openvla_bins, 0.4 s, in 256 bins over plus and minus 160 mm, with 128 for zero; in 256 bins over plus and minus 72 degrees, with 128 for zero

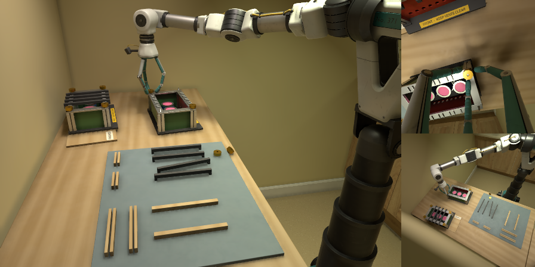R -218 -189 1321, -1 90 45, 48 -39 78, 35, tips 0 -24 199, 21 12 200, -21 12 200. Base. Camera 521, 1 -90 -44

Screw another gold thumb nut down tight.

128 128 128 129 47 88 43 128 132 128 124 125 128 131 126 128 128 128 128
